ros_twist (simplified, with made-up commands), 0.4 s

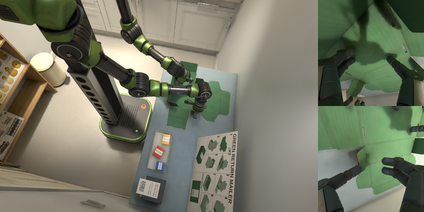R 604 -88 963, 0 33 -94, 0 94 33, 40, tips 0 -27 127, 12 30 131, -12 30 131. L 509 53 921, 16 -20 -97, 69 73 -3, 73, tips 0 46 145, 12 -44 146, -12 -44 146. Base. Camera 476 -634 2105, -8 40 -91, 97 22 1

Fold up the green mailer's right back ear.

right_twist: {linear: {x: 0.002, y: 0.084, z: 0.003}, angular: {x: 0.24, y: -0.01, z: 0.00}}
right_gripper: {position: 0.039}
right_thumb: {thumb_x: 0.000, thumb_y: -0.007, thumb_z: 0.007}
right_index: {index_x: 0.000, index_y: 0.000, index_z: 0.000}
right_middle: {middle_x: 0.000, middle_y: 0.000, middle_z: 0.000}
left_twist: {linear: {x: 0.001, y: 0.002, z: -0.001}, angular: {x: 0.00, y: 0.00, z: 0.00}}
left_gripper: {position: 0.057}
left_thumb: {thumb_x: 0.000, thumb_y: 0.000, thumb_z: 0.000}
left_index: {index_x: 0.000, index_y: 0.000, index_z: 0.000}
left_middle: {middle_x: 0.000, middle_y: 0.000, middle_z: 0.000}
cmd_vel: {linear: {x: 0.000, y: 0.000}, angular: {z: 0.002}}
